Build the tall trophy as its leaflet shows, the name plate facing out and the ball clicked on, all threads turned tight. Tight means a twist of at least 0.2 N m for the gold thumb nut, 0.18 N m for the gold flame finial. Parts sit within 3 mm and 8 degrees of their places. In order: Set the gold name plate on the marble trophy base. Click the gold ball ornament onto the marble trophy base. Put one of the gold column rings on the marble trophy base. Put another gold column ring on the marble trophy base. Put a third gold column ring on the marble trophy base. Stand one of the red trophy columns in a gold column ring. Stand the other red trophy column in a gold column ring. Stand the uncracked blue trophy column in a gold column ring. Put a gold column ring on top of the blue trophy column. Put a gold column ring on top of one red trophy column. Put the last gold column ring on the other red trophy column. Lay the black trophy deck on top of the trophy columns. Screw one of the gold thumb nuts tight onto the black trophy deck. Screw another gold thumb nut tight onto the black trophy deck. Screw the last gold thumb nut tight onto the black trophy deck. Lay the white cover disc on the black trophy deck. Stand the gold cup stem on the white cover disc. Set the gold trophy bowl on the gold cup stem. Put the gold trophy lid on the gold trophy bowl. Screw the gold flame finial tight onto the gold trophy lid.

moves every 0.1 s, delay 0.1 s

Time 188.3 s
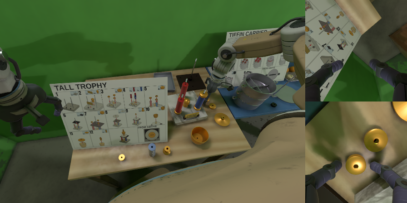C554 R574651366500600500447500415048t500467646i500532647e594544329 L424587298482598512447501415045t500531646i500470646e403497252

Rt500508498i500487497
Rt500515496i500477493
Rt500520493i500471489
Rt500518494i500476491
R500497498t500519494i500476491
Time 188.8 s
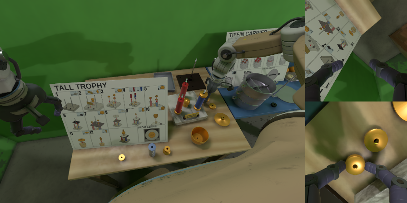C554 R574651366500600500447500415029t500475645i500521645e594544329 L424587297482598512447501415045t500531646i500470646e403497252

R500489498
R499478499t500518494
R498463499t500517494i500474490
R498453498
R495449498
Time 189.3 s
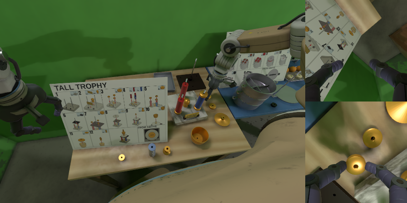C554 R574642366500600500447500415029t500477645i500522645e597540328 L424587297482598512447501415045t500531646i500470646e403497252

R490448498
R483452498e495479502
R475457497
R466466497
R460473496e473481513
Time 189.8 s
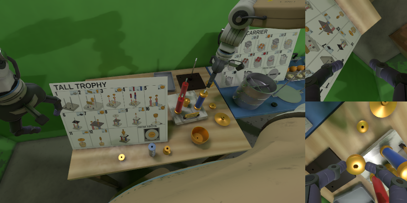C554 R565615366500600501447501415028t500477645i500522645e597527328 L424586298482598512447501415045t500531646i500470646e403496251

R455477496e466477514
R455479496e465478512
R459481496
R467484496
R478490497
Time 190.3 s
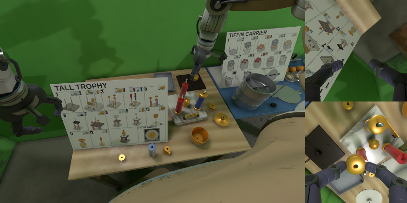C554 R543606364500600500447500415028t500477645i500522645e582519333 L424588297482598512447501415045t500531646i500470646e404497252

R487493497
R494496498e491495501
hold
hold
hold
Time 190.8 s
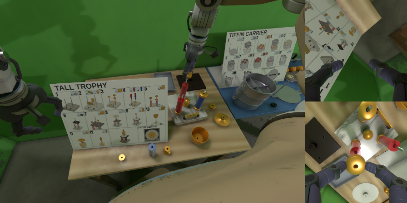C554 R538604364500600500447500415028t500477645i500522645e579517333 L424587297482598512447501415045t500531646i500470646e404497252

R500504498
R500509498
R499508498
R499505499
R500503498
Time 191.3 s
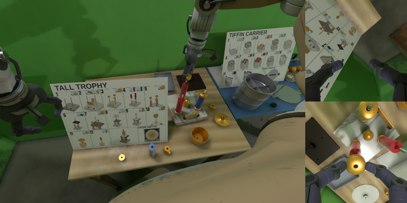C554 R538607364500600500447500415028t500477645i500522645e579519334 L424587297482598512447501415045t500531646i500470646e404497252

R500503498
R500502498
R499502499
hold
hold
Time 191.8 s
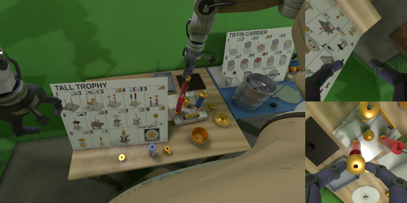C554 R538609364500600500447500415028t500477645i500522645e579520334 L424587297482598512447501415045t500531646i500470646e404497252

hold
R500504498500500501500
R500510498
R500515498
R500517499501500501500
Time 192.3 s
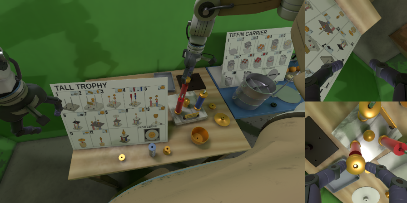C554 R538613364499600500447499415028t500477645i500522645e579522335 L424587298482598512447501415045t500531646i500470646e404497252

R500512498
R500505498
hold
R500500498
hold
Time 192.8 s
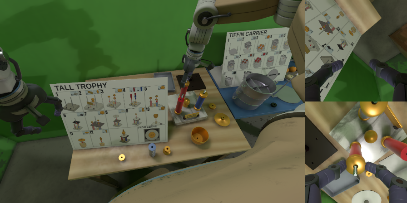C554 R538617364498600501447499415029t500476645i500522645e579524335 L424587298482598512447501415045t500531646i500470646e404497252

hold
Rt500509498i500486496
Rt500499500i500499500
R500499499t500498500i500502500
Rt500496500i500504500
Rt500493500i500508500
Rt500492501i500509501
Rt500496501i500507501
hold
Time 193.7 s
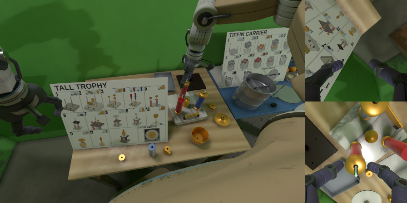C554 R538617364498600500447499415046t500467646i500530646e579524335 L424587297482598512447501415045t500531646i500470646e404497252

Ri500501500
hold
R500494498
R500488498
R504484500
R511484502
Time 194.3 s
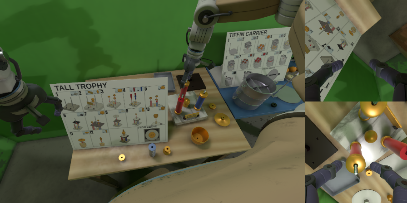C554 R539615364498600500447499415048t500468646i500532646e580523334 L424587297482598512447501415045t500531646i500470646e404497252

R521489507
R532498511
R540505512
R543510510500500499500
R543513502e518506493
